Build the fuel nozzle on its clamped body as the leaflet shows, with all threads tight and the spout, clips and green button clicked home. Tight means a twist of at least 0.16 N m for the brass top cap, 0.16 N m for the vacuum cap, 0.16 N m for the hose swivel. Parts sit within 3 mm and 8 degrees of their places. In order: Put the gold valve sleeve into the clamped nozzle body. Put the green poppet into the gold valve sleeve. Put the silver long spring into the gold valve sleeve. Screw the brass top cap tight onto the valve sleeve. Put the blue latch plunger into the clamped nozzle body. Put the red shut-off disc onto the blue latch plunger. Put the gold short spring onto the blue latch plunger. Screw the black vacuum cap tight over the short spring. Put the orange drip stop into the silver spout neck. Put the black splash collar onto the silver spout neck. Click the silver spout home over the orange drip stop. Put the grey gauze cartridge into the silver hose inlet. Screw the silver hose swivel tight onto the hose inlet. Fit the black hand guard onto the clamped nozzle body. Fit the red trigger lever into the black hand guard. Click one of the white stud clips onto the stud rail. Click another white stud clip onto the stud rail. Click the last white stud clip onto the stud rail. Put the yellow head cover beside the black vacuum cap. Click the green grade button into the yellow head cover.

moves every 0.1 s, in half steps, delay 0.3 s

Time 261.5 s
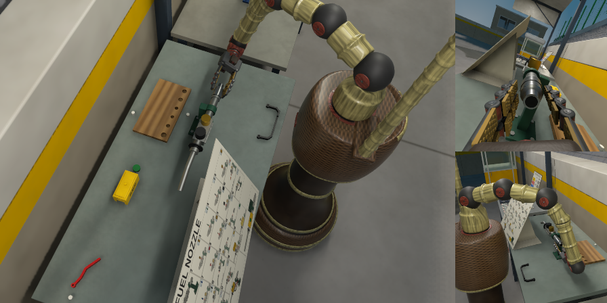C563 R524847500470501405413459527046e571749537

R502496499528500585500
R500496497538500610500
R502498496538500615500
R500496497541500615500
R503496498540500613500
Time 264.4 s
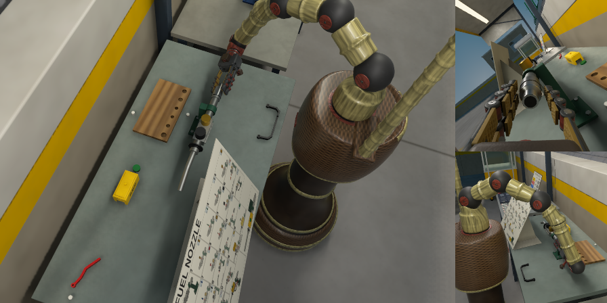C563 R524847501470500405412538528046e577753531

hold
R502498499500500500500
hold
hold
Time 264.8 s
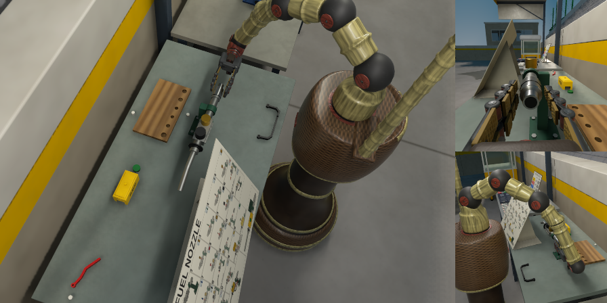C563 R524847501470500405405495530042e578754530

hold
hold
hold
hold
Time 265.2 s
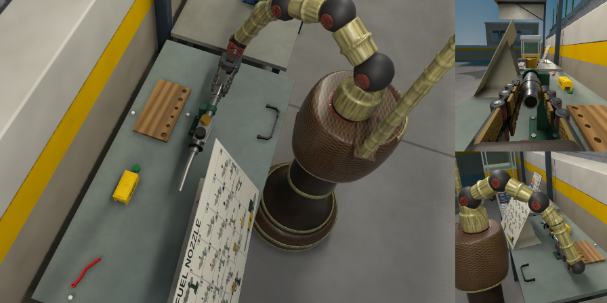C563 R524847501470500405405495530036e578753530

hold
R500496497486500455500
R500496497470500412500
R500496497461500388500
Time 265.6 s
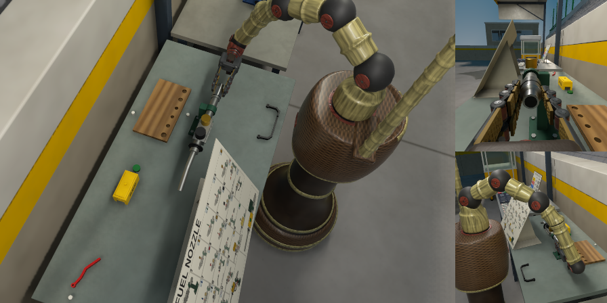C563 R524847501470500405405495530035e578753530

R500496497462500385500
R500496497462500385500
R500496497462500385500
R500496497462500385500
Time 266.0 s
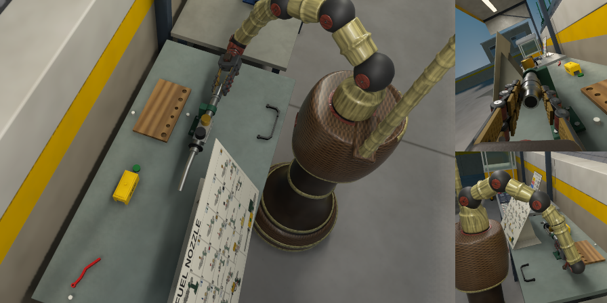C563 R524847501470500405415545527035e577753531

R500496497462500385500
R500496497462500385500
R500498497462500385500
R500498497463500384500
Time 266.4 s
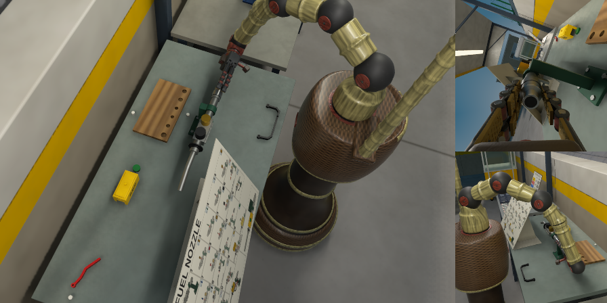C563 R524847501470500405485599505035e575751533

R500498497463500384500
R500498497463500384500
R500498497463500384500
R500498497463500384500
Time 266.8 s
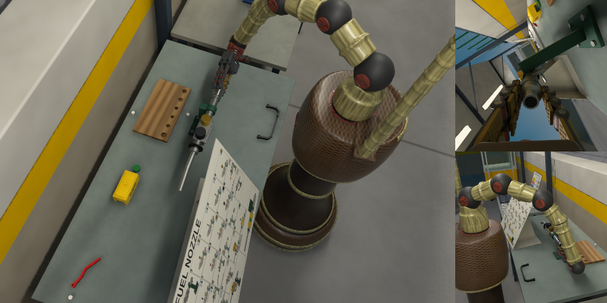C563 R524847500470500405560578481035e574751534

R500498497462500385500
R500498497462498385500
R500498497462498385500
R500498497462498385500
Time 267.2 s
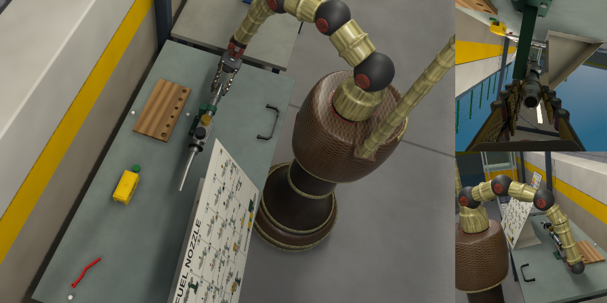C563 R524846500469500405594515470035e573750535

R500498497462498385500
R502498496462498385500
R502498496462498385500
R502498496462500385500
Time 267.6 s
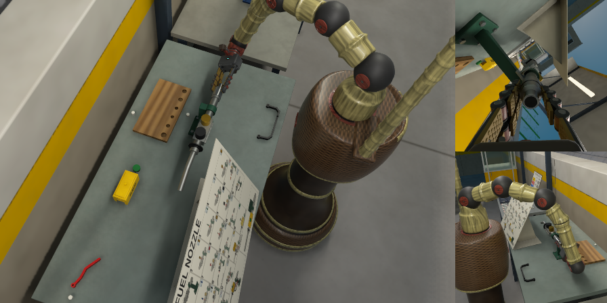C563 R524846500469500405566428478035e572749536

R502498496462500385500
R502498496462500385500
R502498496462500385500
R502498496462500385500
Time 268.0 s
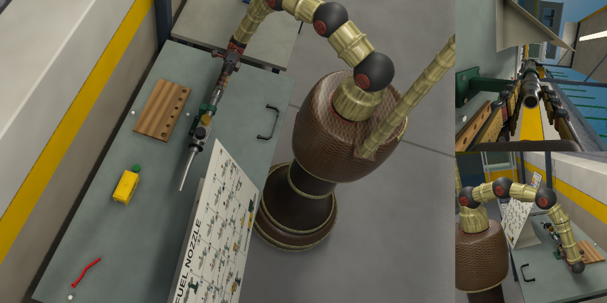C563 R523847500470500405493400502035e571749537

R502498496463500394500
R502498496476500430500
R502498496489500470500
hold
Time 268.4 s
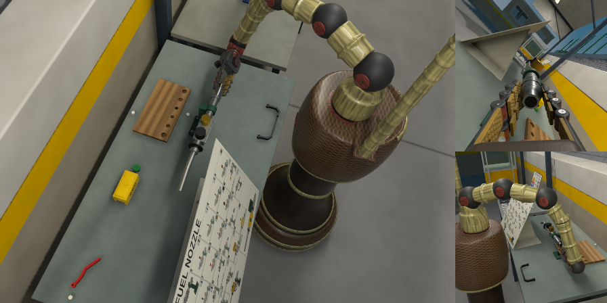C563 R523847500470500405425439524035e571749537

hold
R502498496501500502511
hold
hold
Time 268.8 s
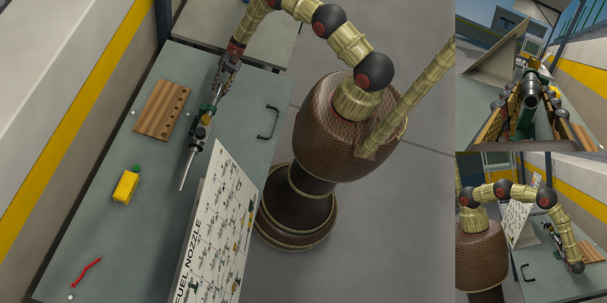C563 R523847500470500405413458527035e571749537

hold
hold
hold
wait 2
R502496499502500506500
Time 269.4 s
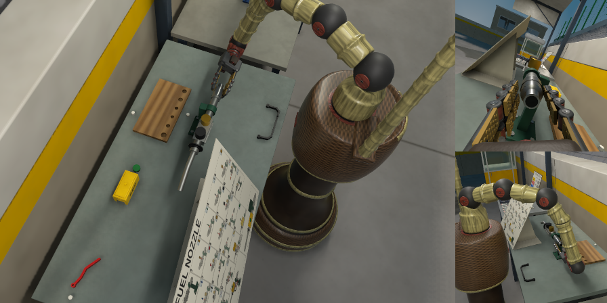C563 R524847500470500405413458527046e571749537

R502496499514500540500
R500496497529500579500
R500496497536500601500
R502496496537500606500
R503498498537500606500
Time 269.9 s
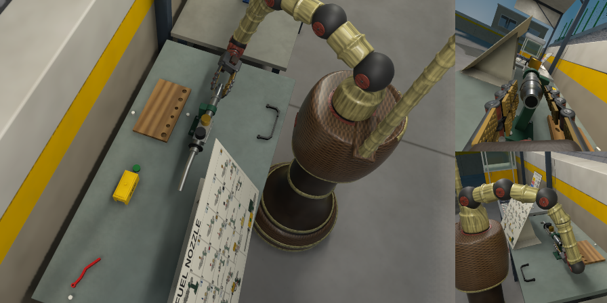C563 R524847500470500405422442525046e571749537

R502496499537500606500
R502496499537498606500
R502496496535498600479
R502496496523500566500
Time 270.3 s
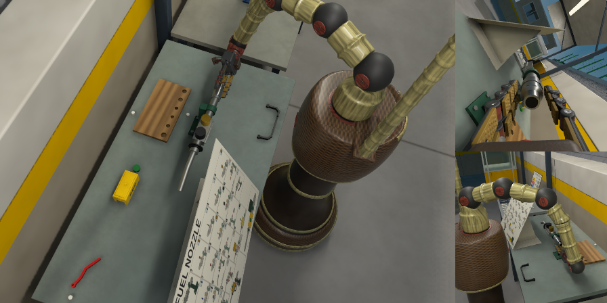C563 R523847500469501405483402505046e572749537

hold
R502496499501500504500
hold
hold
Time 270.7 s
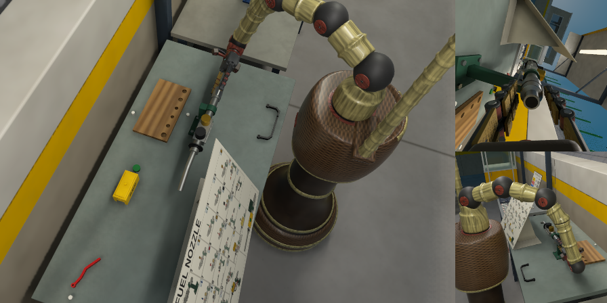C563 R523847500470501405538409487046e572749536

hold
hold
hold
hold
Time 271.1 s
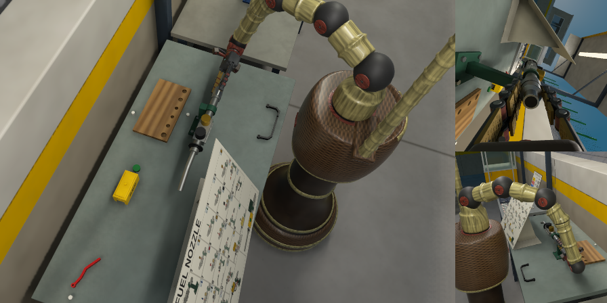C563 R523846500470500405539409487036e572749536

hold
hold
hold
hold
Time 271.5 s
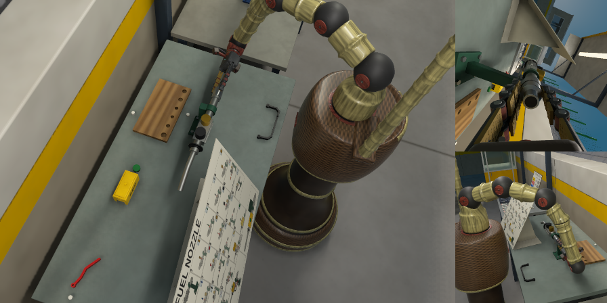C563 R523846500470500405539409487035e572749536

R502498496486500460500
R502498496472500418500
R502498496465500396500
R502498496465500393500
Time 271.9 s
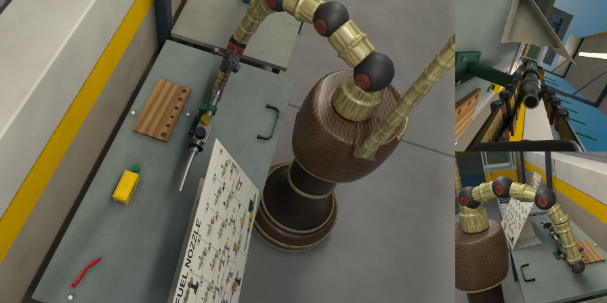C563 R523846500470500405538408488035e572749536

R502498496465500393500
R502498496465500393500
R502498496465500393500
R502498496467500399500
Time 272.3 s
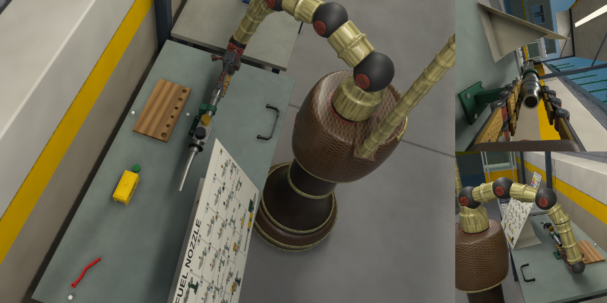C563 R523847500470500405468406510035e571749537

R502498496478500433500
hold
hold
R502496496
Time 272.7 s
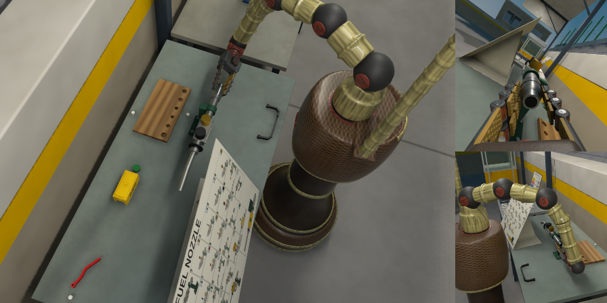C563 R523847500470500405416452527036e571749537

hold
R502496496499500496510
hold
hold
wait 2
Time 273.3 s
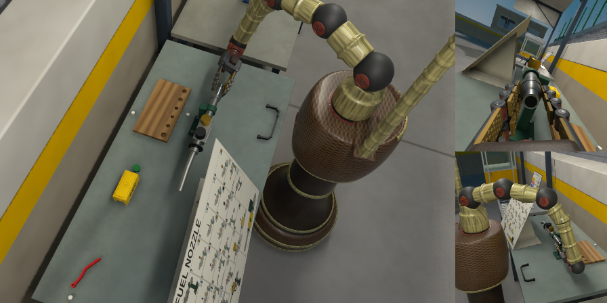C563 R523847500469500405414457527035e571748537

hold
R504496505501500504500
R507496515504500512500
R513498530508500524500
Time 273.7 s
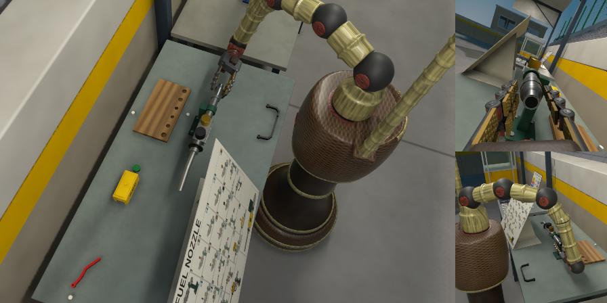C563 R523847500470501405413458528045e571748537

R518496546514500537500
R533498563524498547476
R551502572534498550500
R573508580545498548500
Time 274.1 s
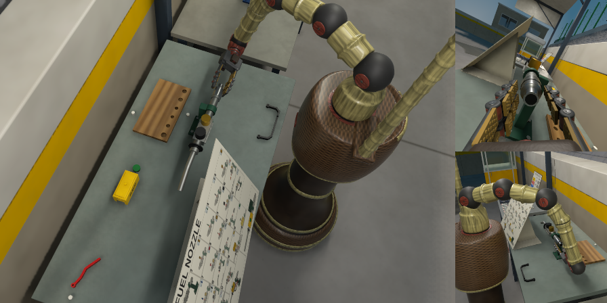C563 R525847504470500405419448526045e574750540

R591512584556498545500
R603516590565494541500
R607518589568488538500
R607518592568482538500
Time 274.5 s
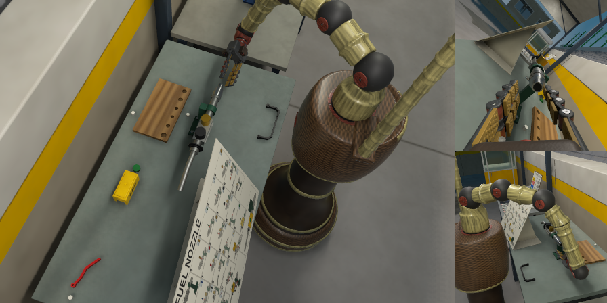C563 R536848520468513406442419508037e586743548

R606518590569474537500
R605518593570466534500
R607516592570460532500
R607516592568454528500
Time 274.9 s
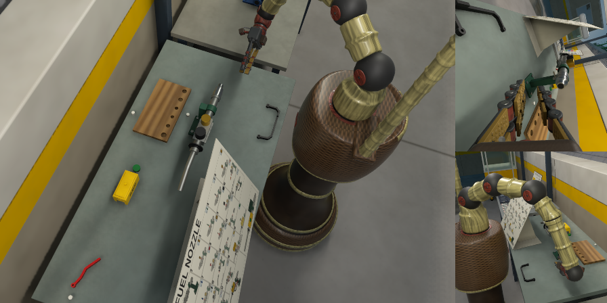C563 R556853539467544416469411466021e602727553

R608516593565448525500
R608518593562442521500
R608516593560438519500
R608516593558434516500
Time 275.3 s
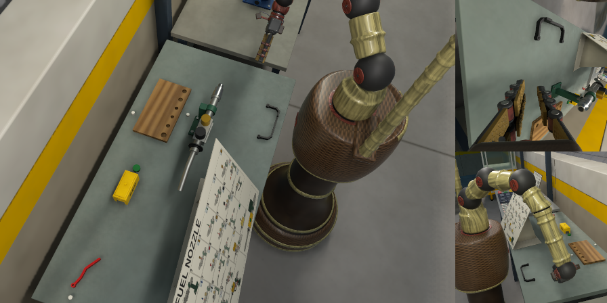C563 R577857559474572435504434425021e614715553

R608516593555432513500
R608516593553428507500
R607516592551426504500
R604514591547426499500
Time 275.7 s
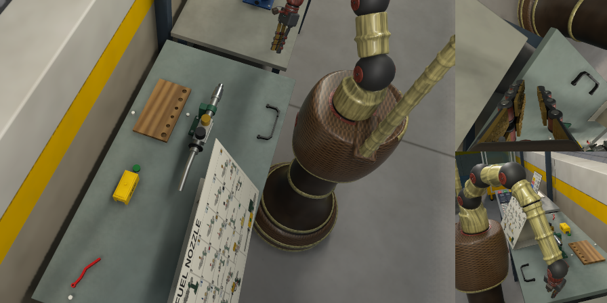C563 R599861579484590459547470417021e623708553

R602512588542428495500
R586508575535440493500
R559504550525456493500
R532500528516476495500
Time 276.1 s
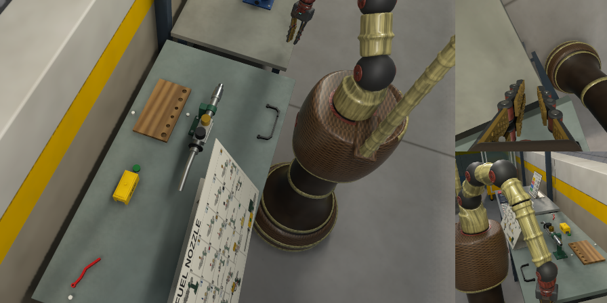C563 R619864598495599485584496445021e632707553

R512498509508490497500
hold
R500496497
hold
